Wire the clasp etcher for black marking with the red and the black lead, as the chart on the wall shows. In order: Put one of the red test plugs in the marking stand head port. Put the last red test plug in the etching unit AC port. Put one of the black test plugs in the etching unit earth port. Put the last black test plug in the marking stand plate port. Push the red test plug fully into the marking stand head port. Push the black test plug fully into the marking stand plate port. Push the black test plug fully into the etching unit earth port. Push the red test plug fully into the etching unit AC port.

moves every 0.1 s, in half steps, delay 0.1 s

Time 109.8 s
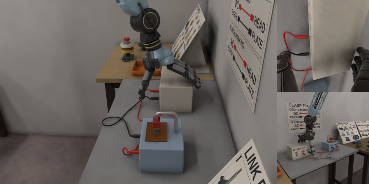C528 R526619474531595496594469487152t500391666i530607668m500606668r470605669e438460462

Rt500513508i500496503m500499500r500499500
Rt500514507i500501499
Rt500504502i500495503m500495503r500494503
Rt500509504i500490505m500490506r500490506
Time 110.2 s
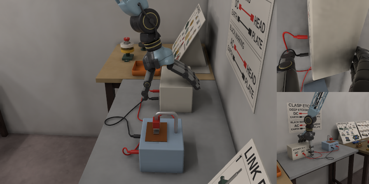C528 R526619474531595496594469487152t500401672i530605670m500605669r470605669e438460462

Rt500516507i500484508m500485508r500485508
Rt500526510i500482508m500482508r500482508
Ri500483507r500483507
hold
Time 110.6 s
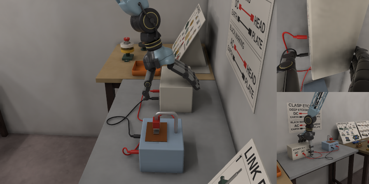C528 R527618474531595496594469487152t500404674i530600673m500600673r470600673e438459461

Rm500486506
Rt500520507m500486506
Rt500520507
Rt500521507i500486506r500485507
Rm500486506
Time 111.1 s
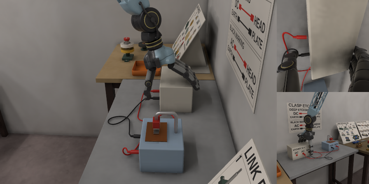C528 R527618474531595496594469487152t500407675i530598674m500598673r470599673e438459461

hold
Ri500485506m500485506
Rt500521507r500484506
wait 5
R492510500t500518506i500488505m500488505r500487505
R492508500t500503501i500498501m500498501r500497501
Rt500487492i500508495m500508495r500507495
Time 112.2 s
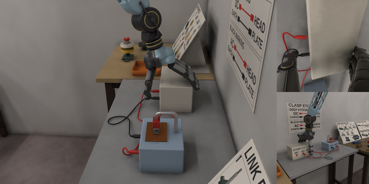C528 R527618474530595496594469486152t500407675i530598674m500598673r470599673e438459461

Rt500482488i500509493m500510493r500510493
Rt500481487i500510492m500510492r500510493
R499498499t500488492i500508494m500507494r500508495
R500478497t500495497i500504497m500503498r500503498
